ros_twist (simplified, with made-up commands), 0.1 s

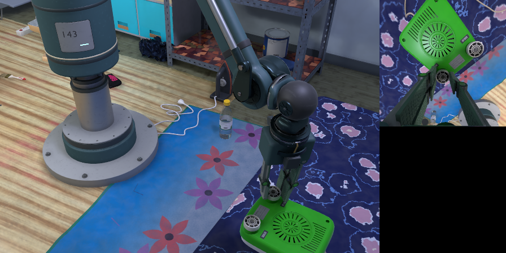R 867 521 196, -10 -1 -99, 0 -100 1, 39. Camera 1523 187 951, -78 13 -61, 18 98 -2

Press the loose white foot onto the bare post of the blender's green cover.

twist: {linear: {x: -0.008, y: -0.002, z: -0.004}, angular: {x: 0.00, y: 0.00, z: 0.00}}
gripper: {position: 0.000}
